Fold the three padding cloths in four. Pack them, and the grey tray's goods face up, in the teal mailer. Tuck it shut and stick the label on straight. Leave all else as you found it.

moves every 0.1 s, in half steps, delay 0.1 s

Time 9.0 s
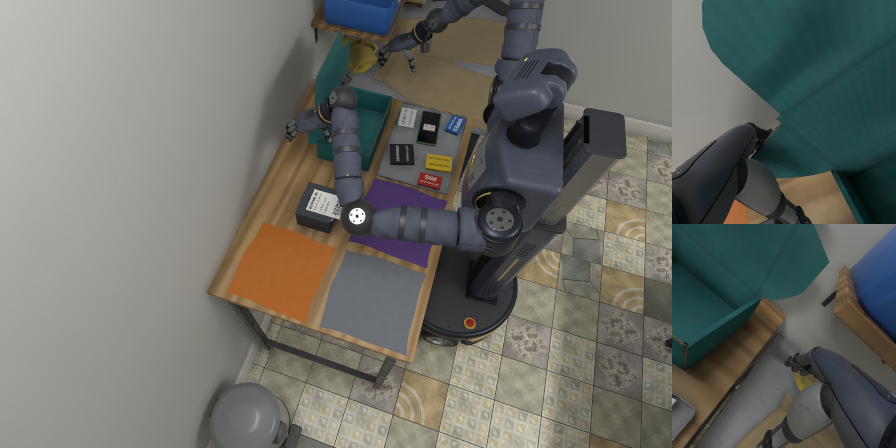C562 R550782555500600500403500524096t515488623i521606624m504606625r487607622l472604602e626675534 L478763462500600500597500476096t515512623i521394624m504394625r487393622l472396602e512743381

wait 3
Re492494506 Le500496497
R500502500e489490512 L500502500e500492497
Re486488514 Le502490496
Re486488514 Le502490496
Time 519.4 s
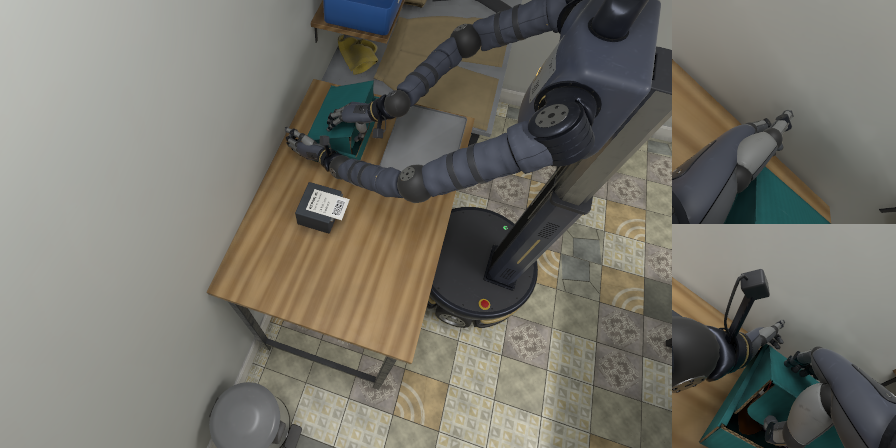C562 R505774473480598507408479532077t518513621i521605624m504604625r488605622l472603603e593727521 L472783486493512599595472510000t564404580i523419605m505416611r487421606l468431591e548729397

Ll500502500
L500502500
R498506501500502500500
R498508501501502502500
R500510503503500503500
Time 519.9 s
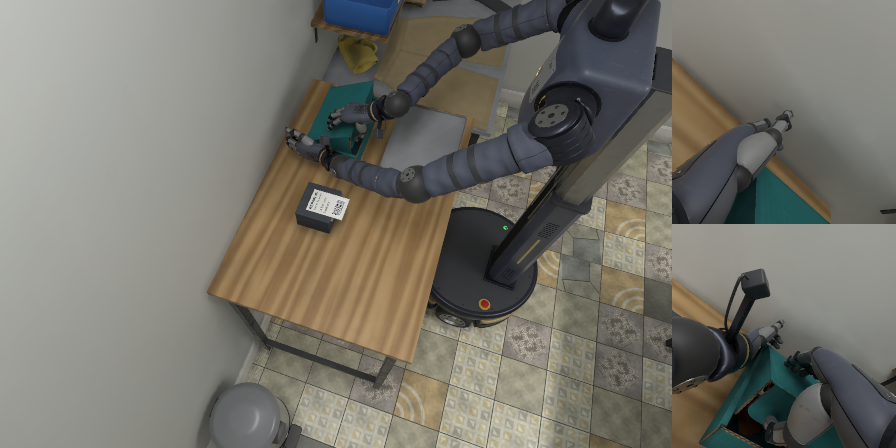C562 R505775473479597508408478532077t518513621i521605624m504604625r488605622l472603603e593727521 L472783486493512599595472510000t564404580i523419605m505416611r487421606l468432591e548729397

R501512502 Ll501501499
R501512502501500504500
R503514500
R504516499500502503500
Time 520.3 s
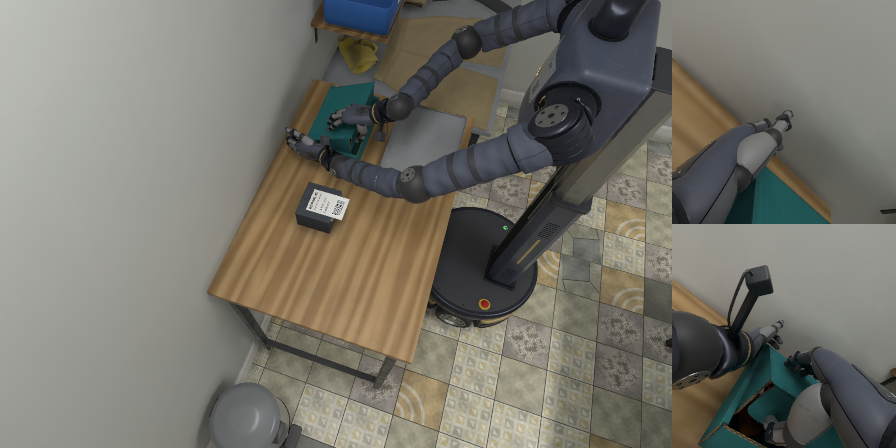C562 R505776473476597508409475532077t518513621i521605624m504605624r488605622l472603603e594728521 L472783486493512599595472510000t564404580i523419605m505416611r487421606l469431591e548729397

R504516499501502502500 Ll499502499
R504514499
R503512500500500500500
Rm500497501
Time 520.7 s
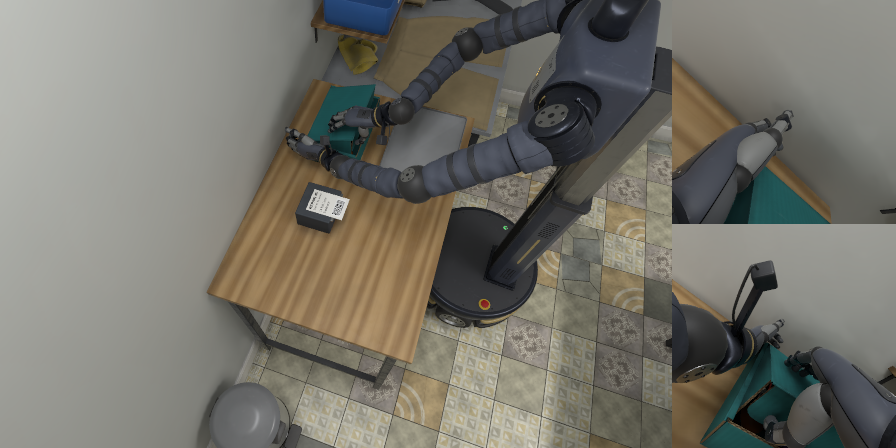C562 R506778473473596510410472532078t518513621i521606624m504606624r488605622l472603603e595730521 L472783486494512599595472510000t564404580i523419605m505416611r487421606l468432591e548729397

hold
hold
R501506502
R504504502499500496500
R505504503
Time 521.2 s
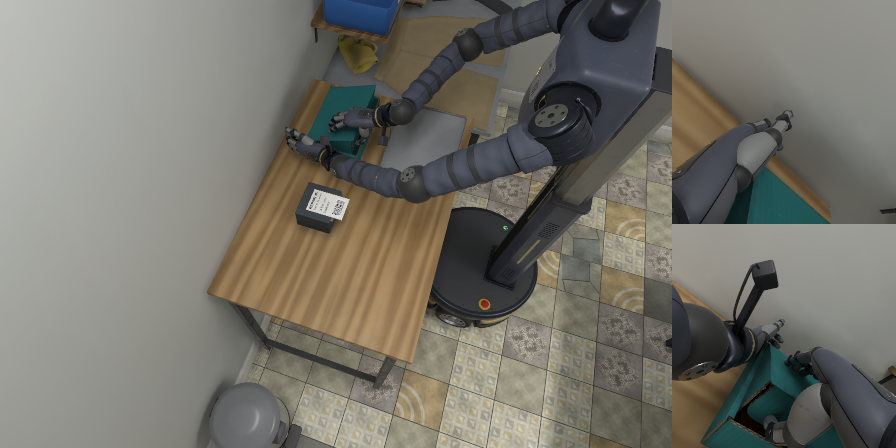C562 R506778473474596509409472532079t518513621i521606624m504606624r488605622l472603603e595730521 L472783486494512599595472510000t564404580i523419605m505416611r487421606l468432591e548729397

R508504504498500494500 Ll500501500
R511502501
R514502501
R514502501499502496500
